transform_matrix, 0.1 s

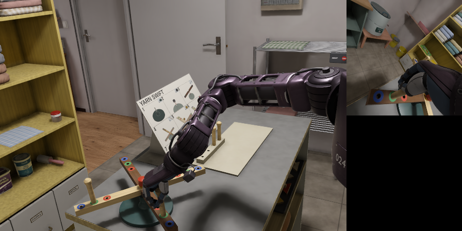R 495 -225 135, 3 -4 -100, 97 -23 3, 0, tips 15 38 102, 19 45 105, 5 43 102, -9 36 46, -18 35 42. Base. Camera 532 480 666, -13 -92 -38, -98 17 -7
matrix: 0.232 0.972 0.026 0.495 0.972 -0.231 -0.037 -0.225 -0.030 0.034 -0.999 0.135; gripper: 0.000; thumb: 0.015 0.038 0.102; index: 0.019 0.045 0.105; middle: 0.005 0.043 0.102; ring: -0.009 0.036 0.046; little: -0.018 0.035 0.042
base: 0.000 0.000 0.000

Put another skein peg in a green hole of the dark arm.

matrix: 0.232 0.973 0.017 0.496 0.973 -0.232 -0.010 -0.227 -0.006 0.019 -1.000 0.146; thumb: 0.015 0.053 0.095; index: 0.017 0.035 0.101; middle: 0.005 0.039 0.101; ring: -0.008 0.036 0.046
